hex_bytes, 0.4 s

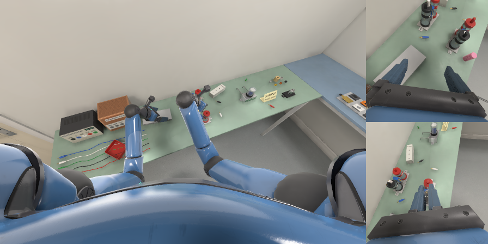R 118 567 450, 49 74 47, 70 0 -72, 13. L -142 673 455, 46 76 45, 70 0 -72, 94. Base. Camera 832, 0 86 51, 100 0 0

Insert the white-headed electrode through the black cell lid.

800800800800800800FFF8008008008008008000106ECB236AC
